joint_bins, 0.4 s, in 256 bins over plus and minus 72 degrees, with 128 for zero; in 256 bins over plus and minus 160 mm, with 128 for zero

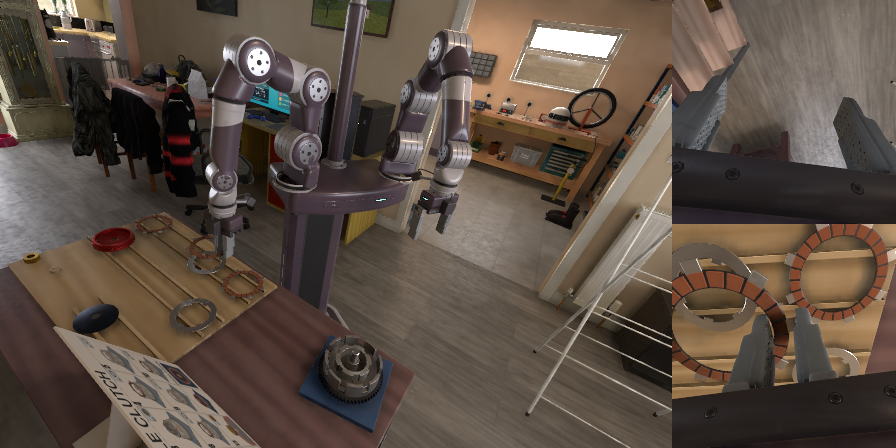R joints 79 -4 65 111 8 7 -32, 105 -404 110, 2 -1 -100, 81 59 1, 21. L joints -16 3 24 121 0 31 17, 332 108 239, 0 0 -100, 0 100 0, 94. Torso joints 788. Base. Camera 841 -518 665, -73 46 -51, 45 88 15

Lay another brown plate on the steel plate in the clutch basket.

98 133 119 137 131 123 155 1 128 128 128 128 128 128 128 255 128 128 128 128
